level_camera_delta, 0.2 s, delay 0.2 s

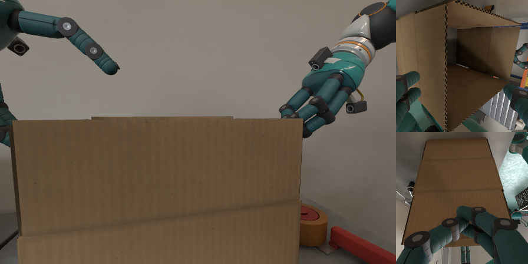R 141 22 301, -68 71 -18, 24 -1 -97, 0, tips 0 0 143, 12 2 145, -12 3 145. L -153 -15 225, 68 71 15, 69 -70 16, 108, tips 0 63 145, 12 -62 146, -12 -62 147. Base. Camera 288, 0 9 100, 100 0 0

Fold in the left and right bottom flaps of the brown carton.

R496501501t500521485i500481489m500483490 L504501502500500500501t500500500i500500500m500500500 B500500500
